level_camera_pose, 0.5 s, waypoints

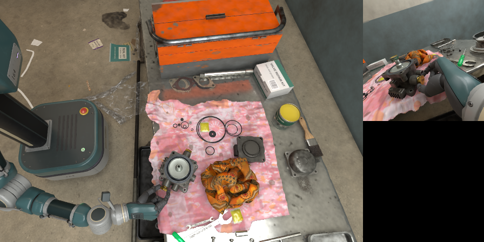R -54 828 101, 54 46 71, 84 -27 -47, 13, tips 15 28 124, 15 68 125, 7 44 69, -9 40 61, -21 40 56. Camera 862, 1 91 41, 100 -2 0
R486707275554546571584473453013t500500500i500500500m500500500r500500500l500500500

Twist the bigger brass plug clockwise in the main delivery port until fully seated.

R486707275554546571584473453019t494496500i505504500m500500503r499501502l500501502
